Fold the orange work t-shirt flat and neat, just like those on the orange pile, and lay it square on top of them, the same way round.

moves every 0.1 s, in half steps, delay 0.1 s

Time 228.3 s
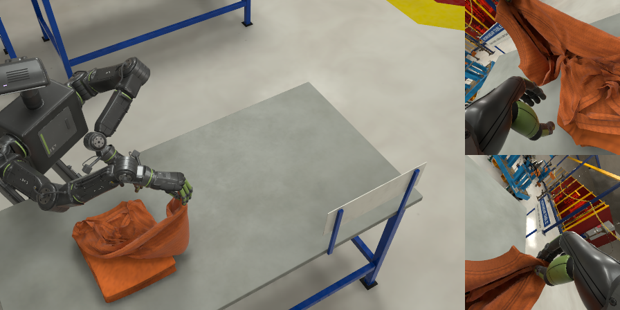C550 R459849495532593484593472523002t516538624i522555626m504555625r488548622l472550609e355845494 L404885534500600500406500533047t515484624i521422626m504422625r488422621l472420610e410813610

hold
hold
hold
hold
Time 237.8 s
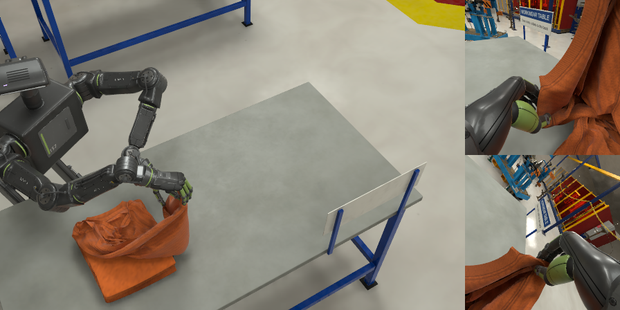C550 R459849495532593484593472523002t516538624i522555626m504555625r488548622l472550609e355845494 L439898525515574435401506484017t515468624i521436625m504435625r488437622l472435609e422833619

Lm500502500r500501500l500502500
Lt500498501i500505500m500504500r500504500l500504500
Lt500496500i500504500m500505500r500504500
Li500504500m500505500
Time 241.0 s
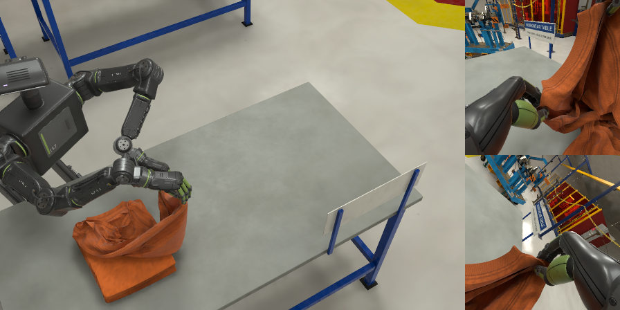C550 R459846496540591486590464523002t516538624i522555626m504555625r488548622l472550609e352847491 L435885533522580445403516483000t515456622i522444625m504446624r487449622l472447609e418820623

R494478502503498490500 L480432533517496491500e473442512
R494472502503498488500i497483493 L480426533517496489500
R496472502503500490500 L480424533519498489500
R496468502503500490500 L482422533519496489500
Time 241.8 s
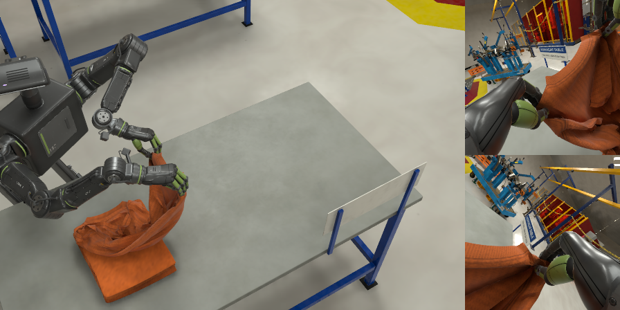C550 R459835496553585492584450523001t515539624i519556626m504554625r488548622l472549609e350846488 L428854547537587467407534485000t515456622i522444625m504446624r487449622l472447609e406800630

R494442502503500490500 L486402525517496491500e455458517
R496436502503500490500 L486398523517496491500
R496428500503498490500i501482493 L485394521517496489500
R496424500503498490500 L487392519517496489500
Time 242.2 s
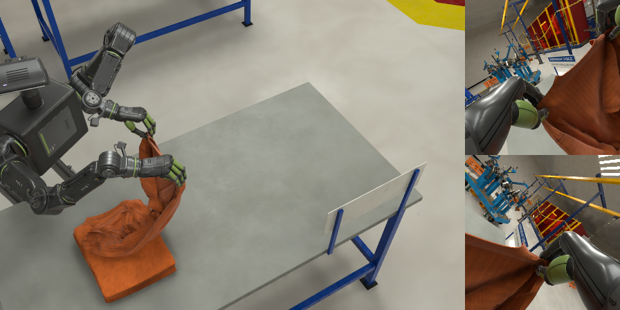C550 R458822496559580494579443522001t515539624i519556626m504554625r488548622l472549609e350841490 L426833553544587480410543488000t515456622i522444625m504446624r487449622l472447609e396791634

R498422500503498490500 L489390515517498489500
R498422500501500490500 L491394513515498489500
R498424500501500490500m501492497 L493402511513498491500
R498430498501500492500 L494412506511498491500
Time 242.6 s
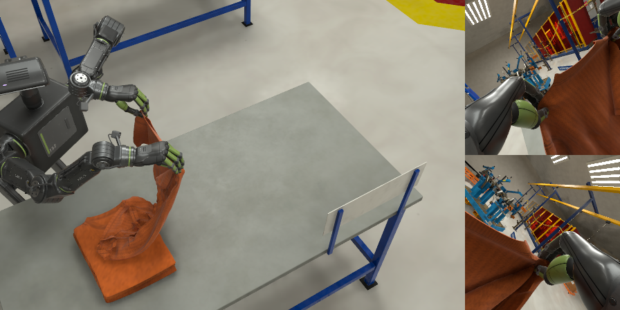C550 R458803496566575497574436522000t517539624i522555626m504554625r488548622l472549609e352829496 L424807557552585493415552493000t516456622i522443625m504446624r487449622l472447609e386784634

R498438498501500492500m501492496 L496422504509498491500i498514494
R498446498t501524489 L496434502510498493500
R500456498500500496500 L496446502508498493500
R500466500500500496500m500492496 L498460504
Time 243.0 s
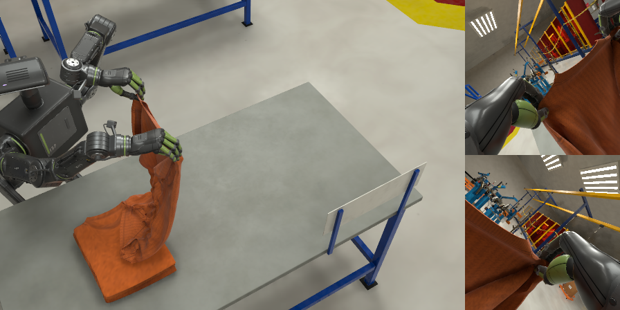C550 R458791496569572498571433521000t517539624i522555626m504554626r488548622l472549609e352820503 L423792557556583500417556496000t515455622i521443625m504446624r487449622l472447609e381782631

R500480500 L500474504502500498500
R498490500500502498500 L498486502502500498500
R498496498 L498494502
hold
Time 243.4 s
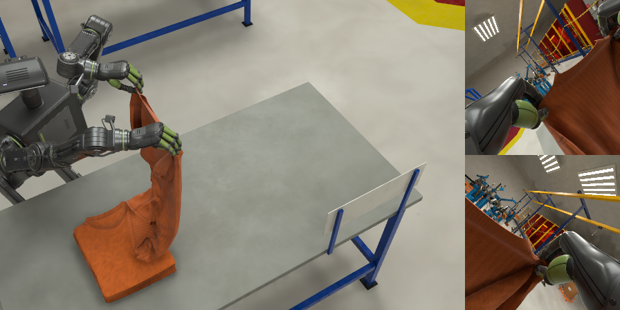C550 R458786496570571499570432521000t517539624i522555626m504554626r488548622l472549609e352813510 L423786557557582503418557497000t515455622i520443625m504446624r487449622l472447609e379781629

hold
hold
hold
R498492498e499486508 L498490504e496490502
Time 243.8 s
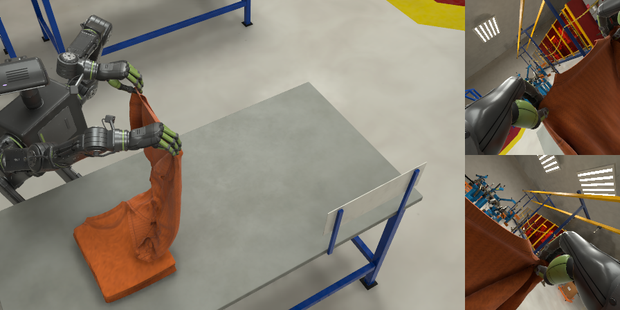C550 R459786496570571499570431521000t517539624i522555626m504554626r488548622l472549609e352812510 L423786557557582503418557497000t515455622i520443625m504446624r487449622l472447609e379781629

R498480498e499472508 L498478504e496478502
R498464500e499458512 L498464504e500466500
R498454498e499446518 L498452502e500460498
R498448500e499444514 L500446502e500456498
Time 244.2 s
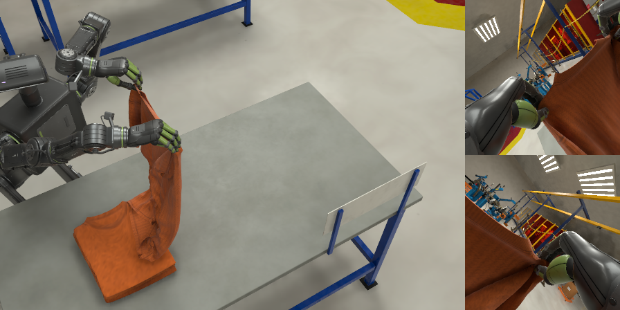C550 R458781496570571499570431521000t517539624i522555626m504554626r488548622l472549609e352806512 L423782557557582503418557497000t515455622i520443625m504446624r487449622l472447609e378777629

R498452498e500454504 L500450504e500456498
R498452498e500458500 L498454502e502456500
R500454498e502460498 L498454502e502458500
R500454498e500458500 L498452502e502458500
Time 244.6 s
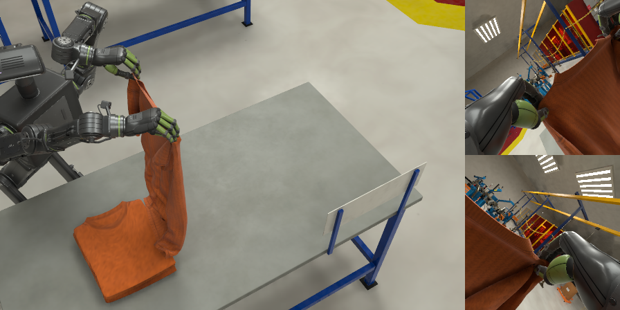C550 R458770496571571498569431521000t517539624i522555626m504554626r488548622l472549609e351794514 L423770557557582503418557497000t515455622i520443625m504446624r487449622l472447609e378767629

R498458498e502460498 L498456502e502458500
R498454500e502460498 L498456502e502458500
R498460498e502462496 L498458504e502458500
R498468498e504480478 L498468504e506460504
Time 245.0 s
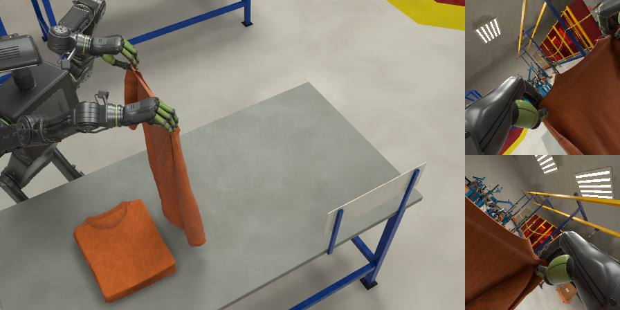C550 R459760496571571498569431521000t517539624i522555626m504554626r488548622l472549609e351784514 L423760557557582503418557497000t515455622i520443625m504446624r487449622l472447609e378757629

R498484498e504496476 L498484502e506476502
Re503502490
hold
hold
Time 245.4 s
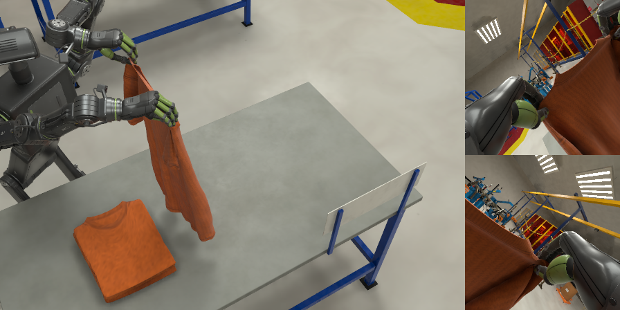C550 R459756495570571499570431521000t517539624i522555626m504554626r488548622l472549609e352781511 L424756557557582503418557497000t515455622i520443625m504446624r487449622l472447609e378751630

hold
hold
hold
hold
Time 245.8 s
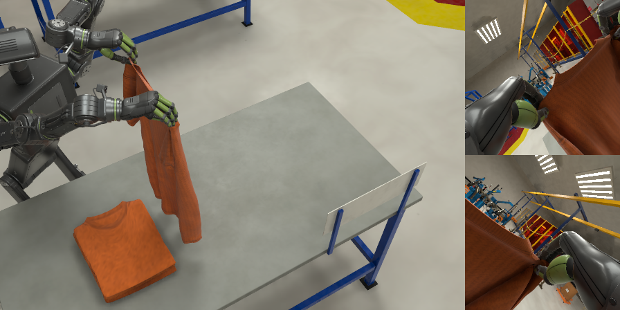C550 R459756496570571499570431521000t517539624i522555626m504554626r488548622l472549609e352781511 L423756557557582503418557497000t515455622i520443625m504446624r487449622l472447609e378751630

hold
hold
hold
hold
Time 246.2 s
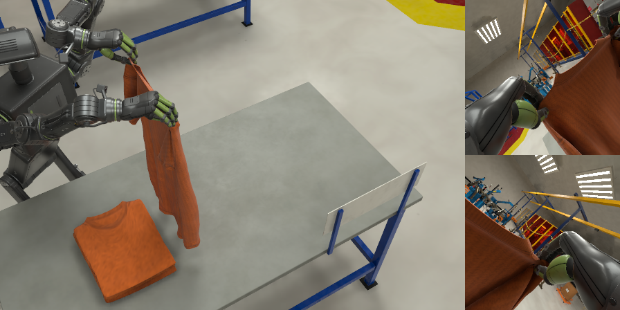C550 R459756495570571499570431521000t517539624i522555626m504554626r488548622l472549609e352781511 L423756557557582503418557497000t515455622i520443625m504446624r487449622l472447609e378751629

hold
hold
hold
hold
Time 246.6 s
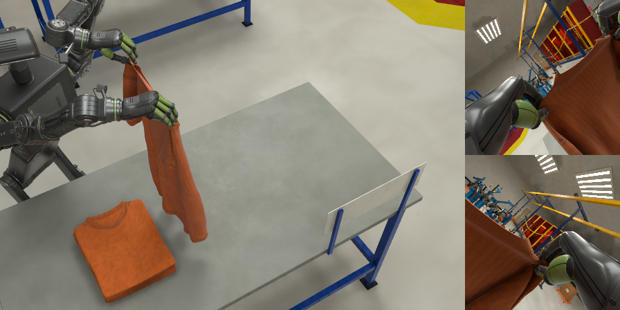C550 R459756496570571499570431521000t517539624i522555626m504554626r488548622l472549609e352781511 L423756557557582503418557497000t515455622i520443625m504446624r487449622l472447609e378751629

hold
hold
hold
hold
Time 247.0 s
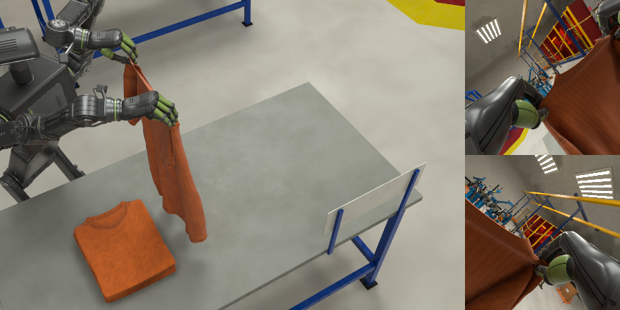C550 R459756496570571499570431521000t517539624i522555626m504554626r488548622l472549609e352781511 L423756557557582503418557497000t515455622i520443625m504446624r487449622l472447609e378751629

hold
hold
hold
hold
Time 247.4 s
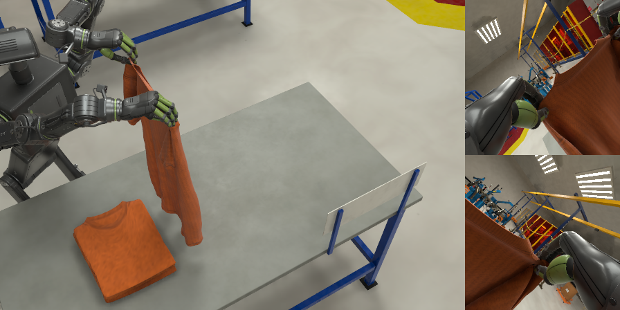C550 R459756496570571499570431521000t517539624i522555626m504554626r488548622l472549609e352781511 L423756557557582503418557497000t515455622i520443625m504446624r487449622l472447609e378751629

hold
hold
hold
hold
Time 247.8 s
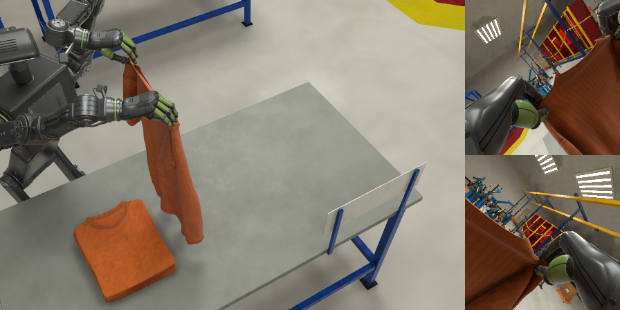C550 R459756496570571499570431521000t517539624i522555626m504554626r488548622l472549609e352781511 L423756557557582503418557497000t515455622i520443625m504446624r487449622l472447609e378751629

hold
hold
hold
hold
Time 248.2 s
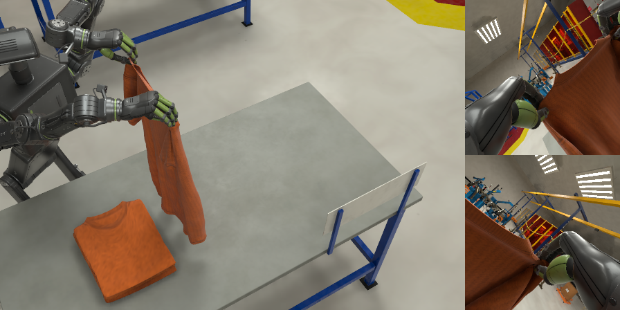C550 R459756496570571499570431521000t517539624i522555626m504554626r488548622l472549609e352781511 L423756557557582503418557497000t515455622i520443625m504446624r487449622l472447609e378751629

hold
B502504500
B507513500
B514524501
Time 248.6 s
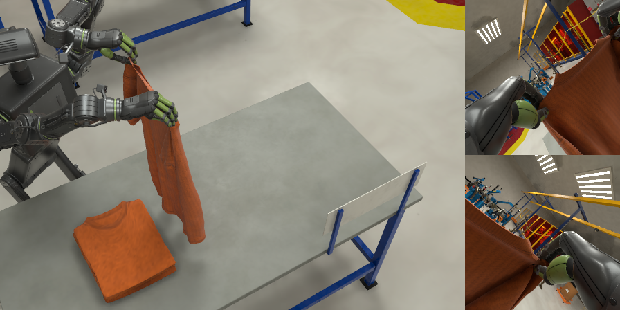C550 R459755496571571499569431521000t517539624i522555626m504554626r488548622l472549609e352781511 L424756557558582503418558497000t515455622i520443625m504446624r487449622l472447609e379751630

L513502513 B520535501
B525543501
B528549501
B530552502
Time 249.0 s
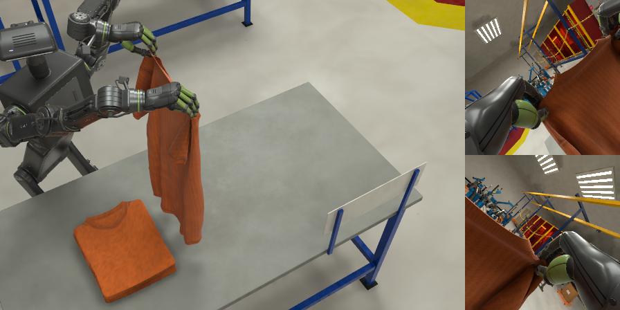C550 R476756506570571499569431521000t517539624i522555626m504554626r488548622l472549609e367781520 L441756568557582503418557497000t515455622i520443625m504446624r487449622l472447609e394751639

B530553502
B529552501
B527547501
B523539501
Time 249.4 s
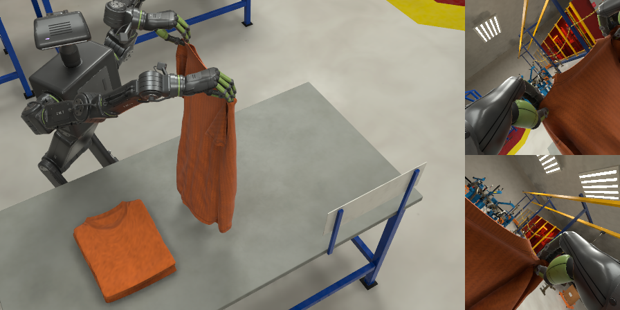C550 R500756520570571499570432522000t517539624i522555626m504554626r488548622l472549609e390781533 L465756582557582503418557496000t515455622i520443625m504446624r488449622l472447609e416751652

B518531501
B512521501
B505509500
hold
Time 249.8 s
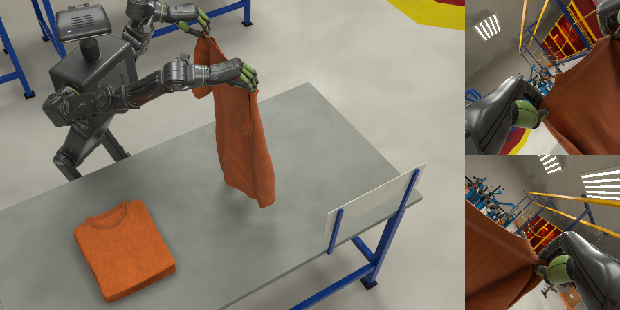C550 R514756529570571499570432522000t517539624i522555626m504554626r488548622l472549609e405781542 L478756590557582503418557496000t515455622i520443625m504446624r487449622l472447609e430751661

hold
hold
hold
hold
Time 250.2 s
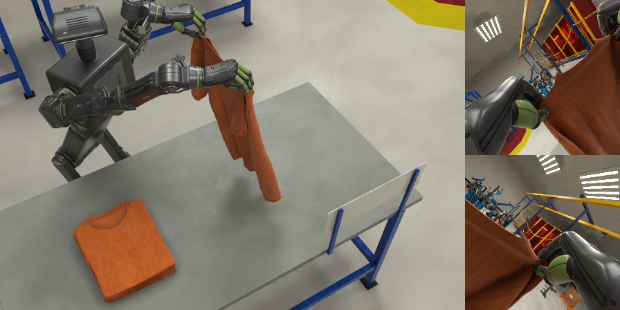C550 R510755526571571499569431522000t517539624i522555626m504554626r488548622l472549609e404781541 L474756588558582503418558497000t515455622i520443625m504446624r487449622l472447609e430751660

hold
hold
hold
hold
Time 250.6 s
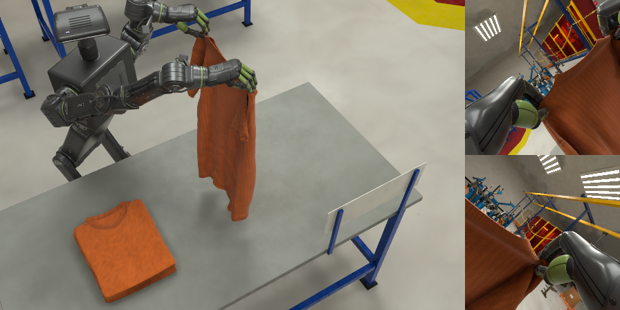C550 R513756528570571499570432522000t517539624i522555626m504554626r488548622l472549609e405781542 L477756589557582503418557496000t515455622i520443625m504446624r487449622l472447609e430751661

R492498503
R496500502500500500500 L498498502500500500500
hold
R498502502
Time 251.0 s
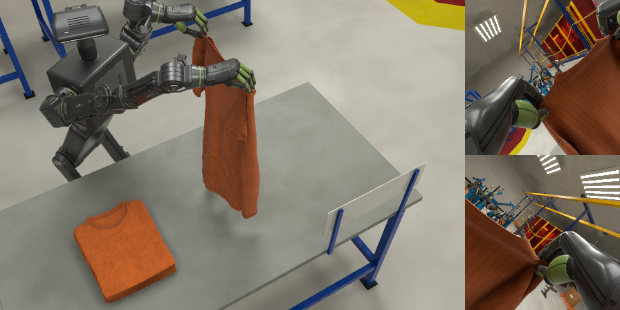C550 R512755528570571500569431522000t517539624i522555626m504554626r488548622l472549609e405781543 L476756589557582504418557497000t515455622i520443625m504446624r487449622l472447609e430751660

hold
L498500502
hold
hold
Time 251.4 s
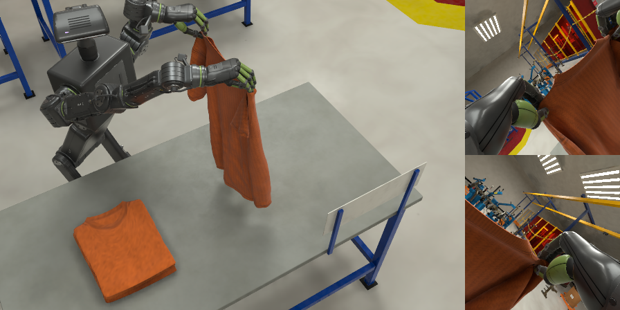C550 R512755528570571500569431522000t517539624i522555626m504554626r488548622l472549609e405781543 L476756589557582504418557497000t515455622i520443625m504446624r487449622l472447609e430751660

hold
hold
hold
hold
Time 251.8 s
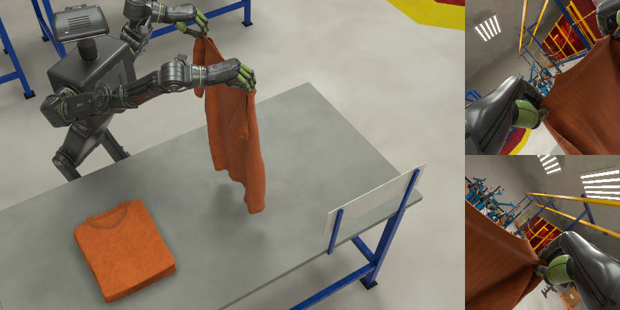C550 R512755528570571500569431522000t517539624i522555626m504554626r488548622l472549609e405781543 L476756589557582504418557497000t515455622i520443625m504446624r487449622l472447609e430751660

hold
hold
hold
hold
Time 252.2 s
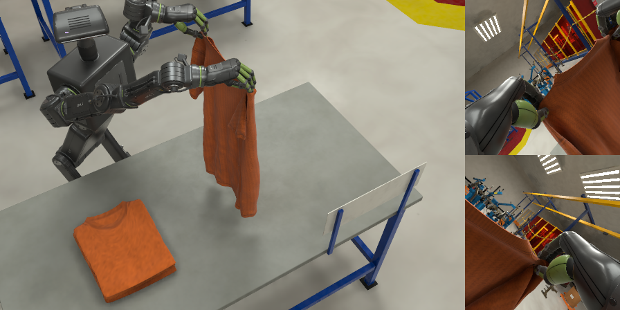C550 R512755528570571500569432522000t517539624i522555626m504554626r488548622l472549609e405781543 L476756589557582504418557497000t515455622i520443625m504446624r487449622l472447609e430751660

hold
hold
hold
hold
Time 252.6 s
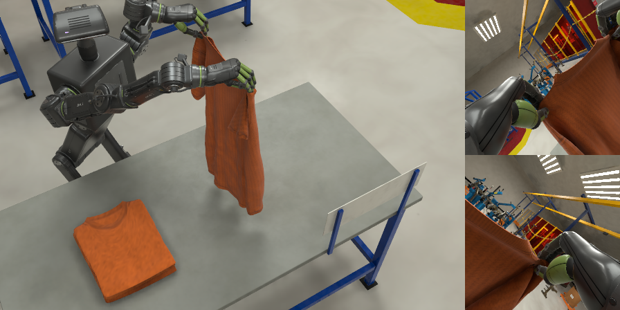C550 R512755528570571500569432522000t517539624i522555626m504554626r488548622l472549609e405781543 L476756589557582504418557497000t515455622i520443625m504446624r487449622l472447609e430751660

hold
hold
hold
hold
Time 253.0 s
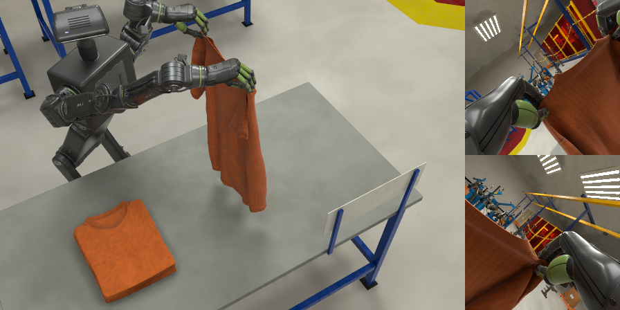C550 R512755528570571500569432522000t517539624i522555626m504554626r488548622l472549609e405781543 L476756589557582504418557497000t515455622i520443625m504446624r488449622l472447609e430751660

hold
hold
hold
hold
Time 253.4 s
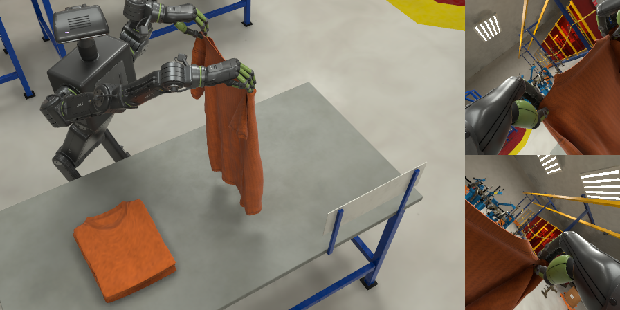C550 R512755528570571500569432522000t517539624i522555626m504554626r488548622l472549609e405781543 L476756589557582504418557497000t515455622i520443625m504446624r487449622l472447609e430751660

hold
hold
hold
hold
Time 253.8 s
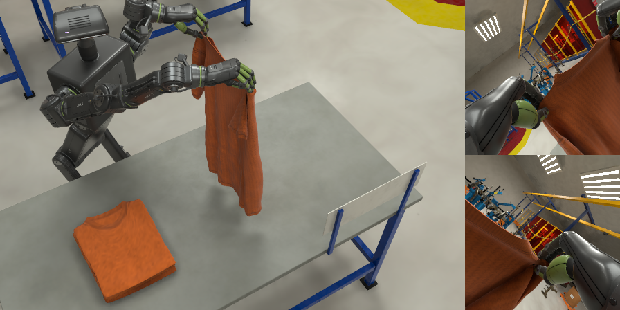C550 R512755528570571500569432522000t517539624i522555626m504554626r488548622l472549609e405781543 L476756589557582504418557497000t515455622i520443625m504446624r487449622l472447609e430751660

hold
hold
hold
hold
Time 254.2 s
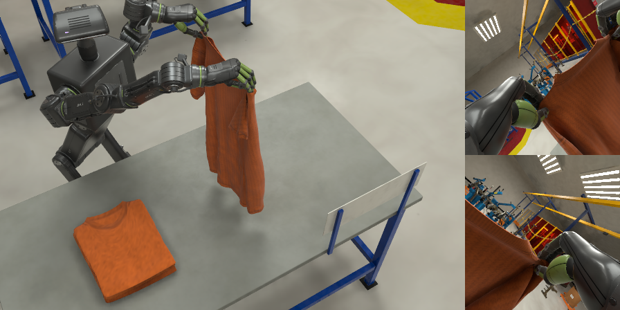C550 R512755528570571500569432522000t517539624i522555626m504554626r488548622l472549609e405781543 L476756589557582504418557497000t515455622i520443625m504446624r487449622l472447609e430751660

hold
hold
hold
hold
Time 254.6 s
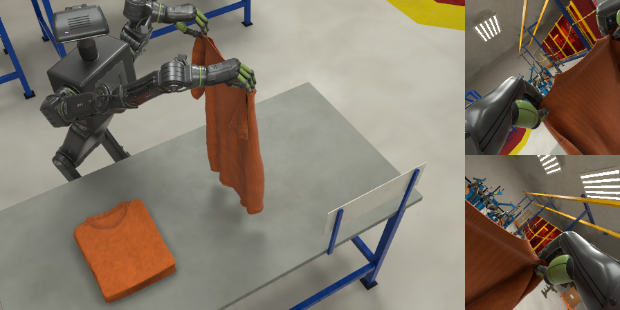C550 R512755528570571500569432522000t517539624i522555626m504554626r488548622l472549609e405781543 L476756589557582504418557497000t515455622i520443625m504446624r487449622l472447609e430751660

hold
hold
hold
hold
hold
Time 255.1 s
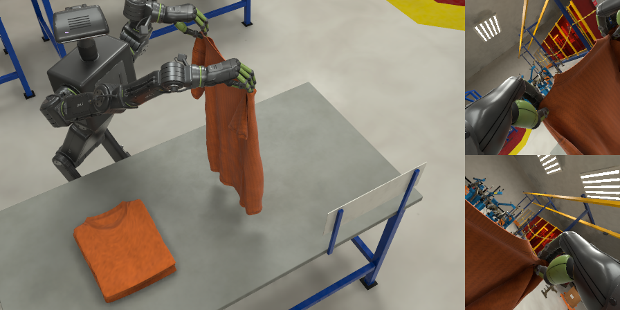C550 R512755528570571500569432522000t517539624i522555626m504554626r488548622l472549609e405781543 L476756589557582504418557497000t515455622i520443625m504446624r487449622l472447609e430751660

hold
hold
hold
hold
R492500499 L496498500
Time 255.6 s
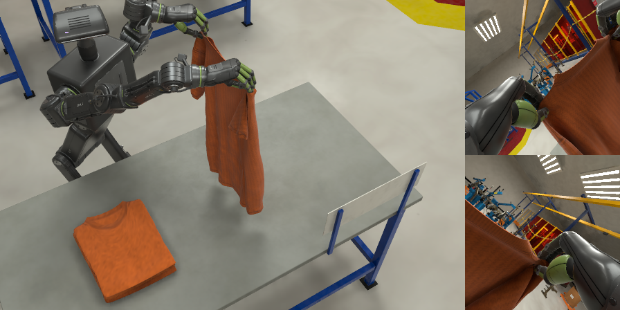C550 R512755528570571500569432522000t517539624i522555626m504554626r488548622l472549609e405781543 L476756589557582504418557497000t515455622i520443625m504446624r488449622l472447609e430751660

R488500495 L490498499
R481500487 L481498493
R473500484 L475496488
R465498480 L467494484
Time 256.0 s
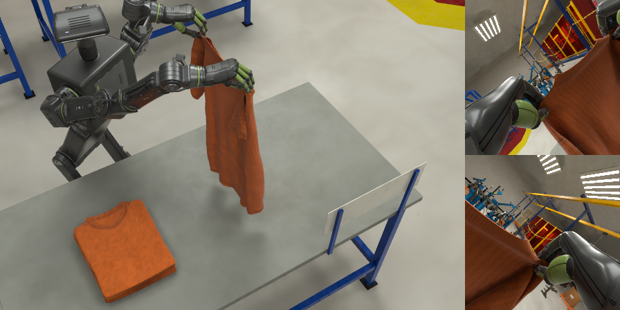C550 R510755527570571500569431522000t517539624i522555626m504554626r488548622l472549609e404784538 L474756588557582503418557497000t515455622i520443625m504446624r487449622l472447609e429751659

R458498477500502502500 L461494481500500502500
R452498473 L454496477
R448498470498502502500 L450496475
R446498468 L446496472498500502500
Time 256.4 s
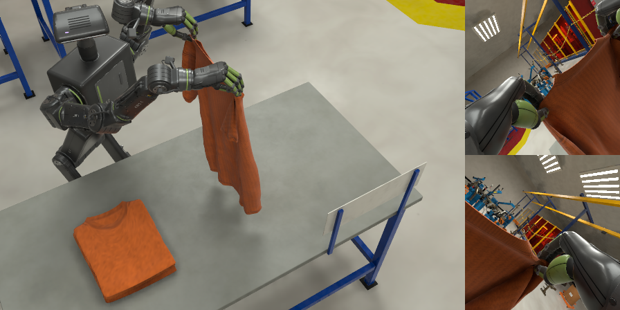C550 R502754522570572499570432521000t517539624i522555626m504554626r488548622l472549609e400789527 L466755583556583504417556497000t515455622i520443625m504446624r488449622l472447609e425750654

R444500468500500504500 L442496470e479504459
R439502466500500504500 L440498468498500502500e489510453
R439504466498502504500 L442500470e494514448
R446506468 L446502472500500502500e487512455
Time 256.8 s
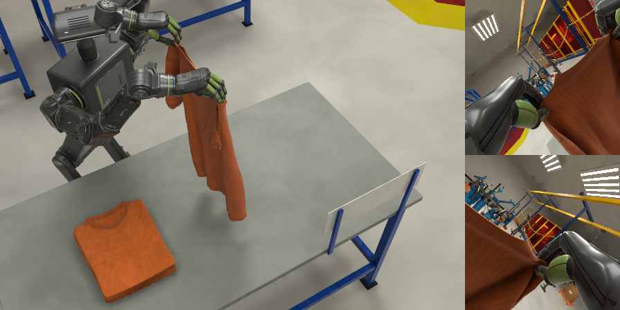C550 R490754515569573499571433521000t517539624i522555626m504554626r488548622l472549609e394793518 L454754576555583503417555497000t515455622i520443625m504446624r487449622l472447609e420750646

R450506472500502504500 L450506475500500504500e475508462
R454510477498502504500 L454508479e472506472
R459514481498502504500 L459510485498500502500e472504476
R467516482498502504500 L465514486e475504482
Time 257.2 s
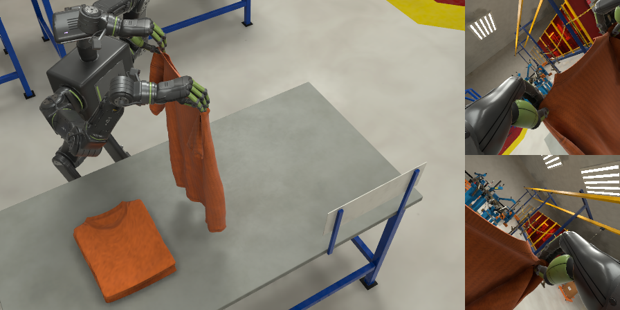C550 R479755508567574497573435521000t517539624i522555626m504554626r488548622l472549609e387796511 L443756569553585503415553497000t515455622i520443625m504446624r487449622l472447609e415752637

R473518486498502504500 L473516488498500502500e481506483
R479522489500502504500 L477518492498502504500e487506487
R483526491500502506500 L484522495e493504492
R490528495 L490524499498500502500
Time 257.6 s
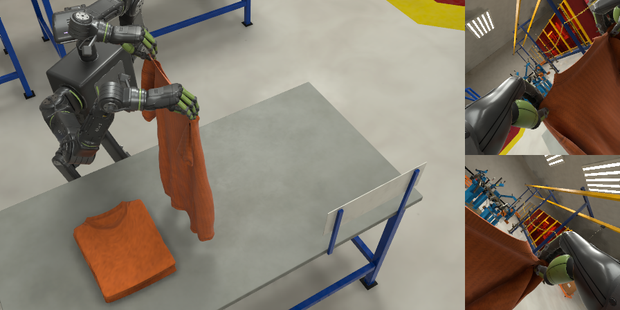C550 R472759504565576497575437520000t517539624i522555626m504554626r488548622l472549609e383800507 L436760565551586503414551498000t515455622i520443625m504446624r487449622l472447609e411753634

R494530498498502504500 L494526502
R500532502498502504500 L498530506500500504500
R504534504498502504500 L505532508
R511538507e491522489 L511536511498500502500
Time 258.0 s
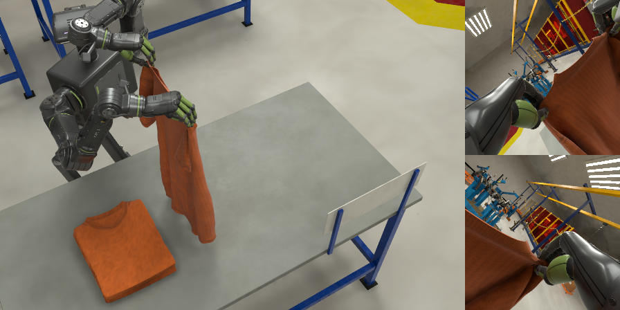C550 R470766503563578496577439520000t517539624i522555626m504554626r488548622l472549609e381804504 L435766564550587502413550498000t515455622i520443625m504446624r488449622l472447609e412753634

R517542511500502504500 L515540515498500502500
R523546514500502504500 L521542519498500504500
R529548518498502504500 L528544522
R536550522498502504500 L534548526500500502500
